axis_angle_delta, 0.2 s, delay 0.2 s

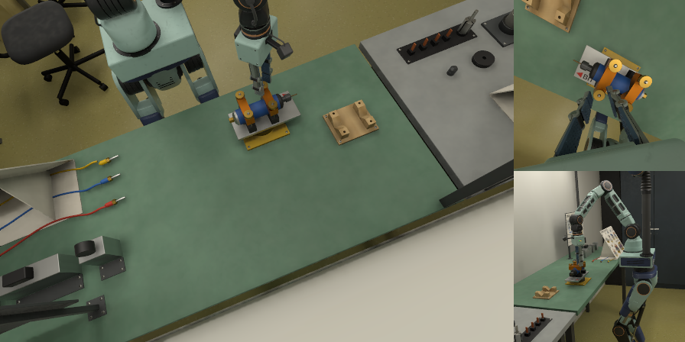R 338 288 149, -1 0 -100, 67 -74 -1, 34. Base. Camera 829 154 789, -37 4 -93, 36 93 -11

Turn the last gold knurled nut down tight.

position: -0.1 0.0 0.0; rotation: -0.03 0.01 1.00 2.5; gripper: 3.5
base: 0.0 0.0 0.0
